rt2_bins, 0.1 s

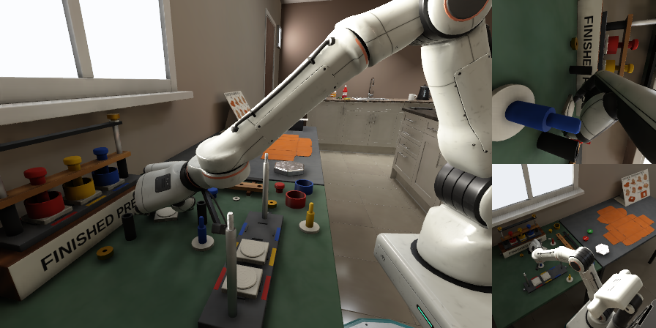R 740 -94 17, 18 -73 -66, 97 24 0, 41, tips 21 23 176, 21 109 178, 9 62 105, -14 57 94, -30 55 84. Base. Camera 509 453 337, 4 -94 -33, -100 -4 0

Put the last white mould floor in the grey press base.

0 128 128 128 128 128 128 184 129 131 128 128 126 128 128 128 128 128 128 128 128 128 128 128 128 128
